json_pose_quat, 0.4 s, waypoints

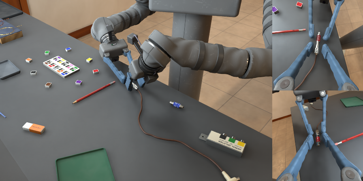R 296 -186 20, 73 60 -32, 63 -78 0, 28. L 331 -156 20, -44 -37 -82, -64 77 0, 28. Camera 1094 23 587, -78 -18 -61, -22 98 -1
{"right": {"position": [0.296, -0.186, 0.020], "rotation": [0.196, -0.765, -0.272, -0.550], "gripper": 0.028}, "left": {"position": [0.331, -0.156, 0.020], "rotation": [0.284, 0.322, -0.898, 0.102], "gripper": 0.028}}

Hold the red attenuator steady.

{"right": {"position": [0.296, -0.186, 0.017], "rotation": [0.196, -0.768, -0.273, -0.545], "gripper": 0.018}, "left": {"position": [0.330, -0.156, 0.017], "rotation": [0.283, 0.322, -0.897, 0.102]}}
